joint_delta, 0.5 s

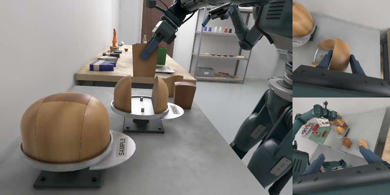R joints 0 57 32 143 -68 82 6, 299 -201 373, 30 77 -56, 77 -54 -34, 110. L joints 84 45 -90 112 -131 85 86, 533 203 235, 55 17 -82, 29 -96 0, 53. Torso joints 466. Base. Camera 366 857 326, 21 -92 -34, -97 -25 7

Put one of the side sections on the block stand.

R495496502501497501497500 L432487457470417442538490 T502 B500500500
